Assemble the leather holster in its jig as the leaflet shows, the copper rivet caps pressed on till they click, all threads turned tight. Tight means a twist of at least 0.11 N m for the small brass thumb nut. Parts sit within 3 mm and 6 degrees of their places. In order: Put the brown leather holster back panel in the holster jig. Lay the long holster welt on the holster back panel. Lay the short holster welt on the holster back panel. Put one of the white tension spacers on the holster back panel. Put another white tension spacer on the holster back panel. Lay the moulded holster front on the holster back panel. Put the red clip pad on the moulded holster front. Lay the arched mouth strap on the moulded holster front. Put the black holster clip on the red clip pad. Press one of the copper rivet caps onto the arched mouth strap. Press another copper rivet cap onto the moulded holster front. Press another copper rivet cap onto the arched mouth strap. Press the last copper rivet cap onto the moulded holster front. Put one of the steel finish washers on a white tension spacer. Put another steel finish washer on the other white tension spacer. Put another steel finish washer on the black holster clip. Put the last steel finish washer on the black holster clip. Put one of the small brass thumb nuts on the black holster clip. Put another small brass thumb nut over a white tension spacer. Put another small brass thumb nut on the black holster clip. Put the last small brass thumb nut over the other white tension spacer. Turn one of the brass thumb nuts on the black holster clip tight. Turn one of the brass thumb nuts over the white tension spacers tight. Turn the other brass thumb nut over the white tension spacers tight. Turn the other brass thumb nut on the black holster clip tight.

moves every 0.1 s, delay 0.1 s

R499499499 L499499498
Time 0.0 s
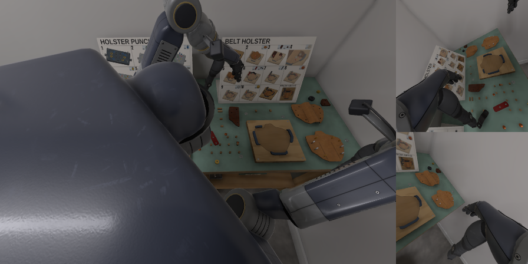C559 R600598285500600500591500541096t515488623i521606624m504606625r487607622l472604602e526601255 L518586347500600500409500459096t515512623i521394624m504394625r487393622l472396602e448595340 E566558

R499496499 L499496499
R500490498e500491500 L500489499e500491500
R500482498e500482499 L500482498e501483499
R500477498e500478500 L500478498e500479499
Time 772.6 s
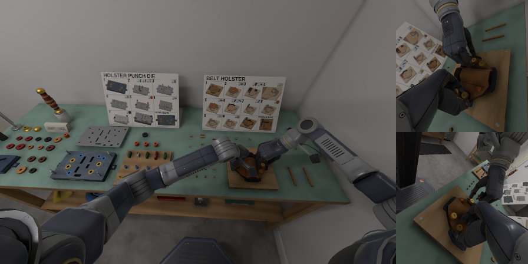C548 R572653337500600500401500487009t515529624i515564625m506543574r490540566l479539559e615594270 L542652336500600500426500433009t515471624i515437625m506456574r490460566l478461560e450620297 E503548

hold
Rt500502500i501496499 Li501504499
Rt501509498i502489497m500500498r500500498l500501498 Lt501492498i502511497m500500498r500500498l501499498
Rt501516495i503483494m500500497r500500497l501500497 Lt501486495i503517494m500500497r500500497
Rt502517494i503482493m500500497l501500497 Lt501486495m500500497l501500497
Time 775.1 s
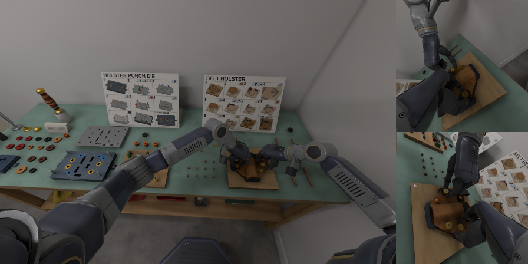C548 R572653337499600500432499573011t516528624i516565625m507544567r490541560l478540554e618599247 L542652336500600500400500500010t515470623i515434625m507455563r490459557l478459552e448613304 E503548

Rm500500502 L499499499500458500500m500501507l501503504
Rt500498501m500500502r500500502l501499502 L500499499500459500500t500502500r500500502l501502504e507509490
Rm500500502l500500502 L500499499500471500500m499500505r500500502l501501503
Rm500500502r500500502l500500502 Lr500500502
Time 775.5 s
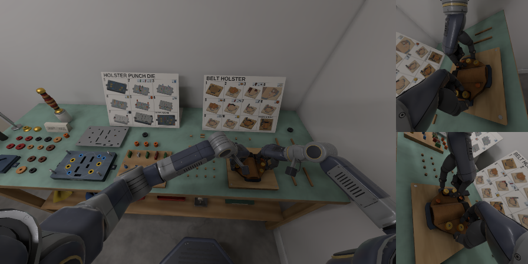C548 R572653337499600500432499573015t515526624i516568625m507544570r490541562l479539557e618599247 L542652337500600500420500441014t515474624i515431626m507457571r490460563l479461556e448619299 E503548

Rm500500502r500500502 L499500499501498500500m500500502r500500502l500500502
Rm500500502 Lr500500502
Ri499500500r500499501 L499499499500500500500
Rm500500502r500499501
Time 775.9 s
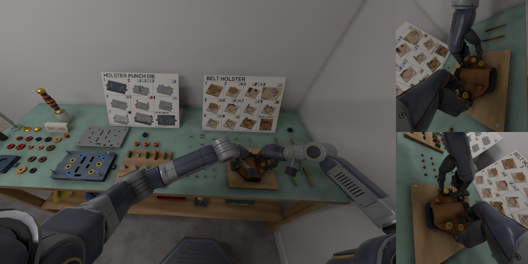C548 R572653337499600500432499573015t515525625i516568625m507544572r490541565l479539559e618599247 L542652337500600500426500432015t515475624i515431626m506457574r490460565l479461559e449620298 E503548

hold
hold
R501500500499480499500 L499500498
R501500501500460499500 L500500497
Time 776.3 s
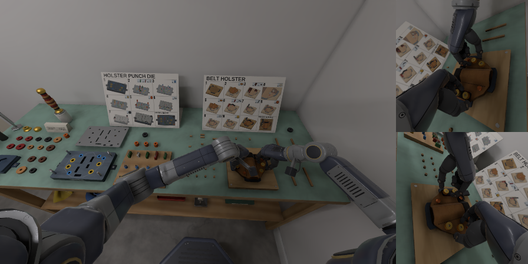C548 R572653337500600500429500570015t515525625i515569625m507544574r490540565l479539559e618599247 L543652337500600500426500432015t515474624i515431626m507457574r490459566l479461559e449620298 E503548

R500500502500451500500 L500500498
R499500501500448500500t499502500i500498500e492489550 Lt500499500i500503500
R498499500500462501500t500506500i501495500 Lt500496500i500506500
Li500506500
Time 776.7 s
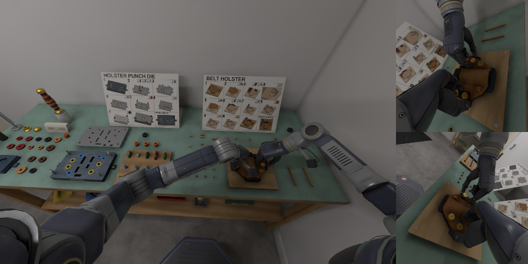C548 R572653338500600500400500506014t515526625i515567625m507544574r490540565l479539559e616595264 L543652336500600500426500432014t515474624i515433626m507457574r490459566l479461559e449620298 E503548

R499499498500497500500t500505500i500495500 Lt500496500i500502499
Rt500502499i500498499 Lt500501500i500504499
Rt500508498i501492498m500500499r500500499l500500499 Lt500494499i501509498m500500499r500500499l500500499
Rt501514495i502486495m500500497r500500497l500500497 Lt501492498i502510498m500500497r500500497l501499498
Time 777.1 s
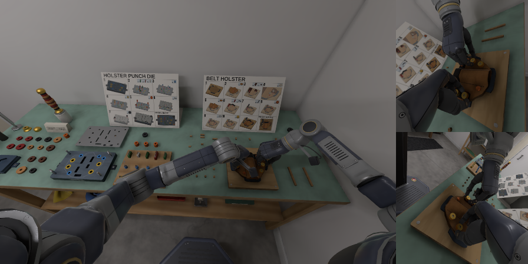C548 R572653338499600500400499499006t515532624i515563625m507544574r490540565l479539559e615595268 L543652336500600500426500432008t515471624i515437625m507457574r490459566l479461559e449620298 E503548

Rt502520493i503480493l501500497 Lt500498500i500498500m499500500r500500501l500500501
Rm500500497r500500497 Lt500496499i500504499r500500501l500500501
Rm500500497r500500497l501501498 Lt501490497i501510496m500500498r500500498l500500498
Rm500500497l500500498 Lt501486496i502515495
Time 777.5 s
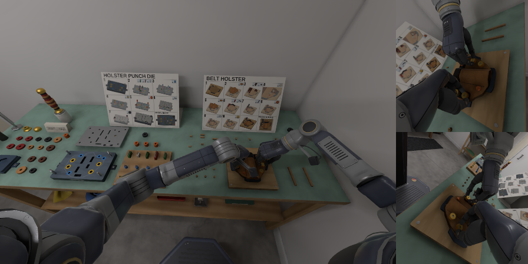C548 R572653338499600500400499499003t515534624i516561625m507544570r490540562l479539556e615595268 L543652336500600500426500432005t515468624i516440625m506457574r490459566l478461559e449620298 E503548

Rt503518494i503483494m500500497r500500497l500500498 Lt501488496i502513495m500500497r500500497l501499497
Rt503517494i503484494m500500497l500500498 Lt501488496i502513496m500500497r500500497l501499498
Rt503516495i503485495m500500497r500501497l500501498 Li502512496m500500497l501499498
R499499499t502514495i502486495m500500497l500501498 Lt501489497i502511497m500500497r500500497l500500498
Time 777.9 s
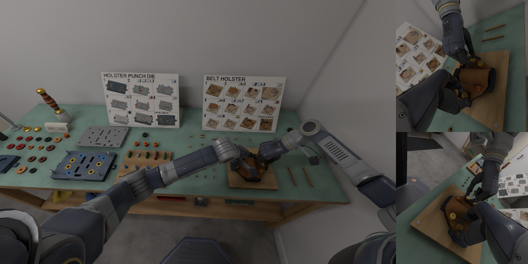C548 R572653338499600500400499499003t515534624i516561625m507544567r491540559l479540553e615595268 L543652336500600500426500432003t515467623i516441625m506456569r490459561l479460555e449620298 E503548

R499499498t502513496i501487496m500500497r499501498 Lt501490498i502510497m500500497l500500498
R498499497500501499500i501488496m500501498r499501499l500501499 L498499500t501491498i501509497m500500497r500499497l500500498
R498499498500511499500t503512496 Lt501493498i501507498m500500497l500499498
R499499499500526500500t503511496i502489496r500502499e506505477 Lt500496499i500504499m500500497
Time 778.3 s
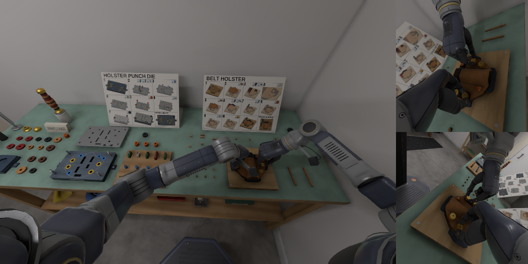C548 R572653337500600500400500502004t515534624i515561625m507545563r490541557l478541551e616595267 L543652336500600500426500432004t515468624i516441625m506456566r490459558l479460553e449620298 E503548

R500499499500534500500t503510497i502490497 L499499500t500498499i500503499m500499499r500499499
R500499498500536500500t503511497 Lt500499499i500502499m500500501r500499501l500500501
R499500499500537500500t504514495i502486495e504503471 Lt500499500i500501500m500500503r500500502l500501502
R499500499500536500500 Lm500500504r500501503l501501503
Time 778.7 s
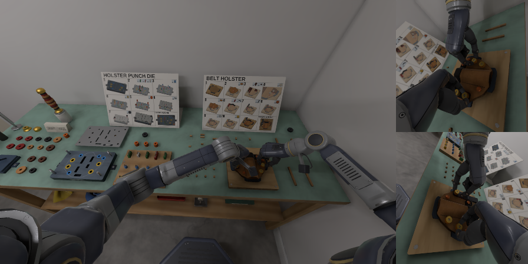C548 R572653337500600500414500551004t514534624i516561625m507545563r490543556l478541551e618597255 L542652336500600500426500432006t515469624i516440625m506456565r490458558l478459552e449620298 E503548

R499499499500525500500t504512496i501489496 Lt501494498i501506498
Ri501490497 L499500499t501493498i501507498m500500499r499500500l500499500
Rt503505499i501495499 Lt500498499i500503499m500500499r500499499l500500499
Rt501500500i500501500 Lt500501500i500499500r500500499
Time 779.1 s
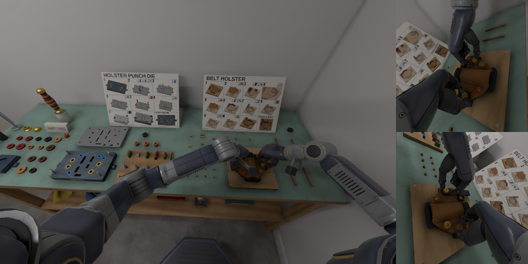C548 R572653337500600499432500573003t513534623i516560625m507545563r490543556l478541551e619597248 L543652337500600500426500432005t515468624i516440625m507456567r490459560l478459554e449620298 E503548

Rt501498500i500502500 Lt500503500i500497500
Rt501497500i500503500 Lt500504500i499496500
Rt501497500i500504500 Lt500505500i499495500
Rt500497500 Li499494500m500500502r500500502l500500502
Rt501496500i499503500m500499504r500499502l500499503 Li500496500m500499503r500501504l500501504
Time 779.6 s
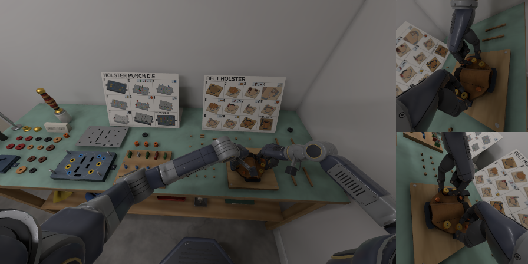C548 R572653337500600500432500573010t513530624i517565625m507545563r490543556l478541551e619597248 L543652336500600500426500432013t515473624i515435625m507456567r490459559l479460554e449620298 E503548

Rm499500506r500498506 Lm500499504r500501504
Rt501497501i499502501m499500506r500499504l501498504 Lm500500502r500500504l500501503
Rm500500503l501499504 Lt500500501m500500502r500500502
Rm500500502r500500502l500499504 Lm500500502r500500502l501500502
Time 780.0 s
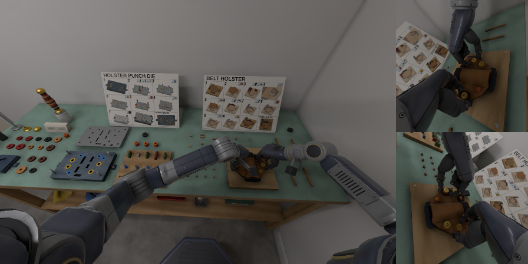C548 R572653337500600500432500573015t514526624i516567625m506544569r490541561l479540555e619597248 L543652336500600500426500432016t515475624i515432625m507455570r490460564l478461558e449620298 E503548

Ri499501500m500500502l500500503
Rt501503500i499498500m500499505r500499505l500500503 Lt501498500i500501500m499501503
Ri500497499m500499504 Lt501494500i500504500
R498499498t501508498i501493498m500500501r500500501l501500500
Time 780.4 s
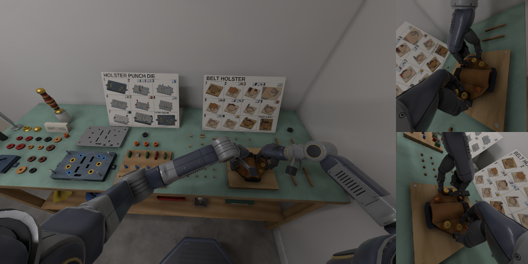C548 R572653337500600500432500573013t515527625i515567626m506543573r490541565l478539559e619597248 L543652336500600500426500432014t515474625i515432625m506456573r490460566l479461560e449620298 E503548

Rt501511497i502489497m500500497r500500497l501500497 Lt500496500i500504500m500500501
Rt501512497i501489497 L498499499i500501500
Rm500500497r500500497l501500497 Lt500494499i500505499m500500499r500500499l500500499
Ri501492498m500500497r500500497l501500498 Lt500489497i501510497m500500497r500500497l500500497
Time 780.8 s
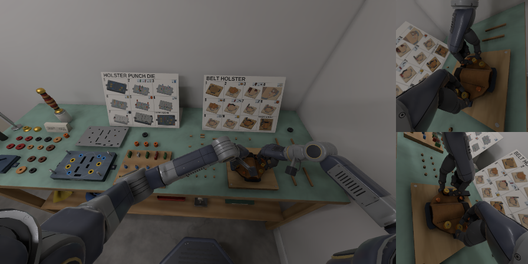C548 R572653337500600499432500573004t515533623i516561624m507543571r490540563l479539557e619597248 L542652336500600500426500432007t515469625i515436625m506457574r490460566l479461560e449620298 E503548

R499499500i501491498m500500497l500500498 Lt501487496i502512497m500500497l501500497
Rt501510497m500500497r500500497l500500498 Lt501490496i501509497m500500497r500500497
R499500501t502511497m500500497l500500498 Lt501490497i501509497m500500497r500500497l501499497
Ri502491497m500500497r500501497l500501498 L499499499t501491497m500500497
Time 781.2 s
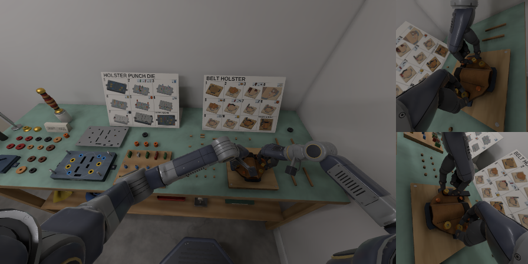C548 R572653337500600499432500573004t515533624i516560624m507544567r490540559l479539554e619597248 L542652336500600500426500432003t515466624i516439625m506457571r490460562l480461556e449620298 E503548

Lt501489497i501510497m500500497r500500497l500500498
Rt501510497m500500498l500500499 Lt501490497i501509497l500500498
Rt501505499i500496499m500500499r499500500 Lt501496499i501504499m500500499r500500499l500500499
Rt500499500i499500500m500500501r500499501l500499501 Lt500501500i500499500m500500502r500500501l500500501
Rt500498500i499502500 Lt500502500i500498500m500500502
Rt500497500i500503500 Lt500503500i500497500
Rt500497500i500504500 Lt500504500i500497500r500500501
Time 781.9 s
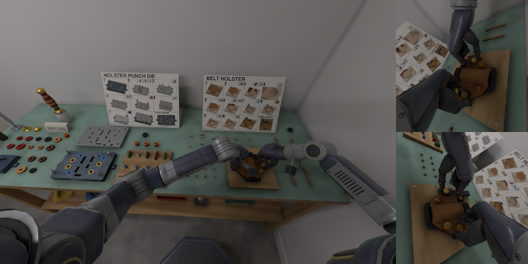C548 R572653338500600499432500573006t515531624i516561625m507544565r490540558l478539553e619597248 L542652336500600500426500432006t515468624i516437625m506456569r491460560l479461554e449620298 E503548

Lt500504500i500497500
Rt500498500i499503500m500500502r500500502l501500502 Lt500504500m500500502r500500502l500500502
Rt500498500 Lt500503500i499498500m500501503r499499503l500501502
Rm500500502 Lm500501503r499499503l500501502
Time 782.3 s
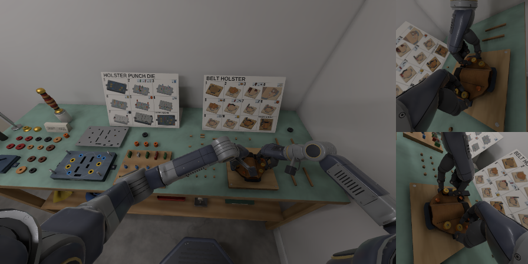C548 R572653338500600499432500573011t515528624i516565625m507544566r491540559l479539554e619597248 L542652336500600500426500432012t515472624i516434625m506456570r491460561l479461555e449620298 E503548

Rm500500502r500500501l500500501 Lm500500502r500500502l500500502
Rr500500501 Li500499501m500499502r500500502
Lr500500502l501500502
Lt500501500
Ll500500501
hold
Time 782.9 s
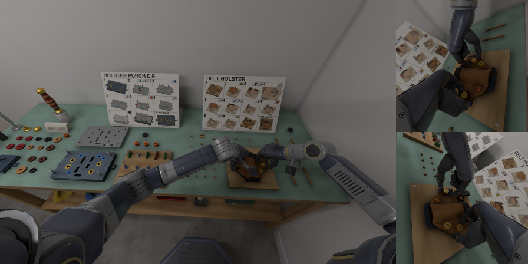C548 R572653338500600499432500573013t515526624i515566625m507543569r491540561l479539556e619597248 L542652336500600500426500432015t515474624i515431626m506456574r490459566l479461559e449620298 E503548

hold
R499490499m500500501r500500501 L499491499
R501481499 L497483500
R514478500i500501500m500500502r500500502l500500502 L486481503
R529480501i500501501m499500502e506488495 L474482506
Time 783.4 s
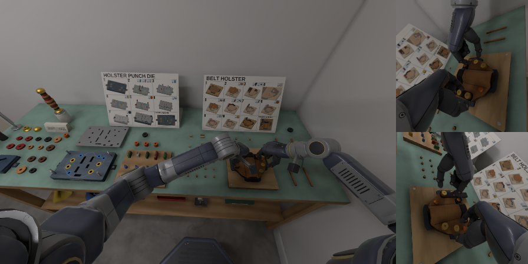C548 R573648338500600500432500573013t515526624i515566625m507543569r491540562l479539556e620596248 L541648337500600500426500432015t515474624i515431626m506456574r490459566l478461559e449619299 E503548

R539482501t500499501i500501501m499500502r500500502e505488494 L466483508
R541484501m500500502r499500502l500500502e504491495 L464485509
R534487500m500500502e503493498 L470488508
R524490500m500500502r500500502e502495499 L478491505
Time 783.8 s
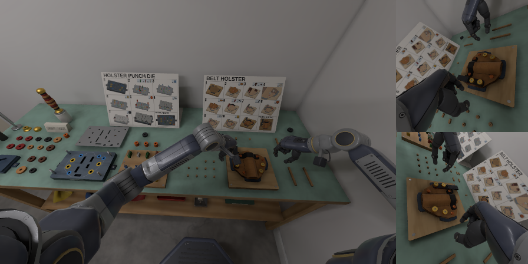C548 R590641339499600500432500573015t514525625i515568626m506543572r490540564l478539559e622591246 L527641341501600500426501432015t515474624i515432626m506456574r490459566l478461559e440619298 E503548

R512495500m500501502e501497501 L488494502
R503498499
hold
R499499499
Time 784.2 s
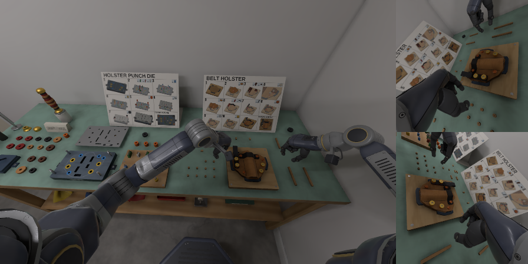C548 R595639339499600500432500573015t514525625i515568626m506544574r490540566l478539559e622590245 L523639342500600500426500432015t515474624i515432626m506456574r490459566l478461559e437620297 E503548

hold
hold
hold
hold
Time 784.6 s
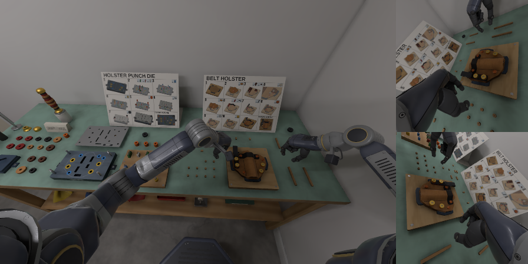C548 R595639339500600499432500573015t514525625i515568626m506544574r490540566l478539559e622589245 L523639342500600500426500432015t515474624i515432626m506456574r490459566l478461559e437620297 E503548

hold
hold
hold
hold
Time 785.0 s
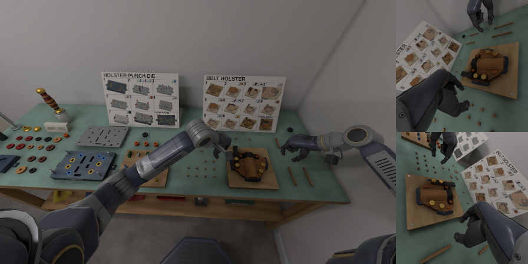C548 R595639339500600499432500573015t514525625i515568626m507544574r490540566l478539559e622589245 L523639342500600500426500432015t515474624i515432626m506456574r490459566l478461559e437620297 E503548

done
